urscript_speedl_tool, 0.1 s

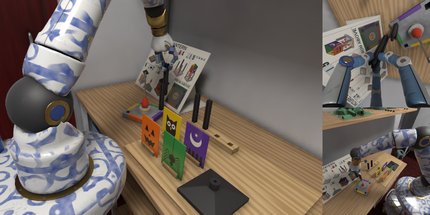R 34 284 913, 22 94 26, -97 19 14, 13, tips 0 -14 147, 11 7 146, -15 9 146. Base. Camera 496, 2 46 89, 100 -5 0

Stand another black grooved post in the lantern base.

speedl(in_tool([-0.049, 0.229, 0.011, -0.07, -0.06, -0.23]), a=5)
rq_move(255)
set_thumb([0.000, 0.000, 0.000])
set_index([0.000, 0.000, 0.000])
set_middle([0.000, 0.000, 0.000])
set_base([0.000, 0.000, 0.00])
